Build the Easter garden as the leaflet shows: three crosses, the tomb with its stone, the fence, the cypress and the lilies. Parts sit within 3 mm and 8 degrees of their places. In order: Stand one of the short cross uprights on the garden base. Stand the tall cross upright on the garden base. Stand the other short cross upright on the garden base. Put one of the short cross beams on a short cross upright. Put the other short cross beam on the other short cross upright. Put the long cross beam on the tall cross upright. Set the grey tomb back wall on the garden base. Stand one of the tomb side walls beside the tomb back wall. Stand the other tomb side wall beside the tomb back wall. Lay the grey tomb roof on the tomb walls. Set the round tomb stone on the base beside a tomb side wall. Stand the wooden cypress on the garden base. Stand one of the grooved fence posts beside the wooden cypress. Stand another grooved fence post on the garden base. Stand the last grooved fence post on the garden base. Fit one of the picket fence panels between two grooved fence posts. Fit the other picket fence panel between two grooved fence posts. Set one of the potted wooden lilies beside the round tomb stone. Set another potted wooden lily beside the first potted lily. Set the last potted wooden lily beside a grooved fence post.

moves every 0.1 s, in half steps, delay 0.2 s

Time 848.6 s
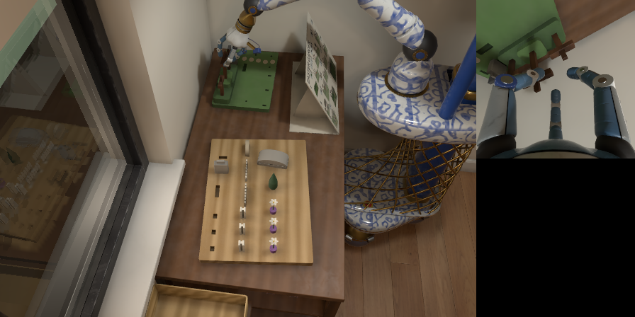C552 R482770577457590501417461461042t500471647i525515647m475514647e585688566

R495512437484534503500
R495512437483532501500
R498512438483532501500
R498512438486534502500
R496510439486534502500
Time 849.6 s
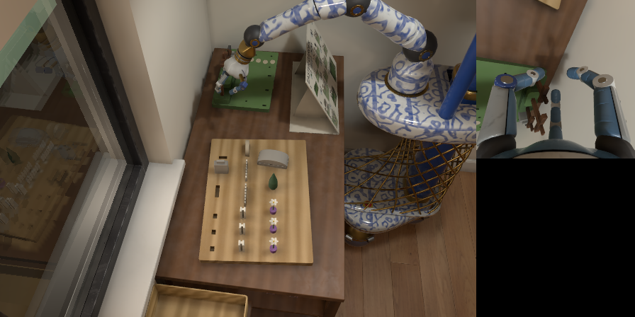C552 R480776544455589501415457529042t500471647i525515647m475514647e583689543

R496512439484534503500
R497512436484534503500
R497510436484532503500
R498512438484532503500
R496512439484534503500
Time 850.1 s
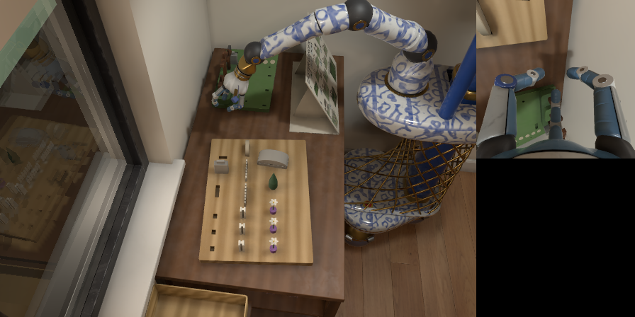C552 R479779527454589501429462560042t500471647i525515647m475514647e583693532

R496512439484534503500
R495510437482534503500
R497510436482532503500
R498512438482532503500
R496512439484532503500
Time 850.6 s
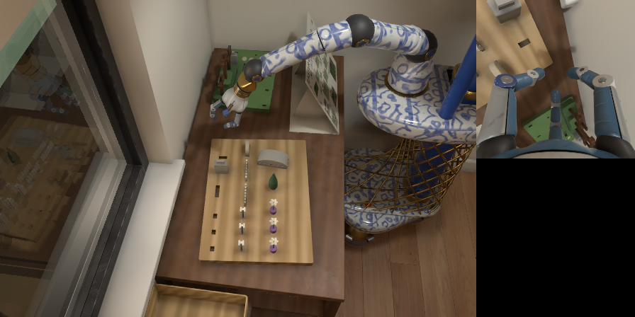C552 R478782510453588502452473584042t500471647i525515647m475514647e584700520

R496512439484534503500
R498512438482534503500
R498512438483532505500
R497512441483532505500
R496514445484528503500
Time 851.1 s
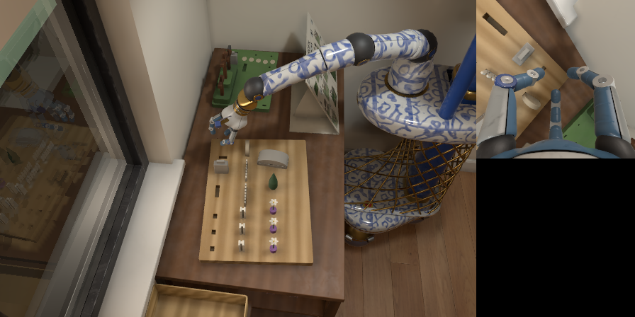C552 R477786494452588502481487597042t500471647i525515647m475514647e584709511

R497514456487522501500
R497516473492514501500
R499518487
R498512496498502501500
R500504500
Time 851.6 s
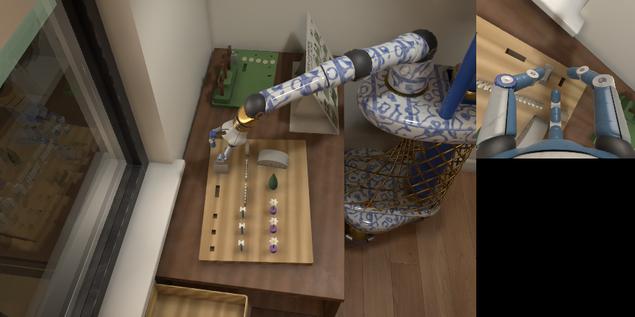C552 R477790481451587502503499600042t500471647i525515647m475514647e583720506

hold
hold
hold
R500520500t500498500i501501500m499501500
R501540502498498501500
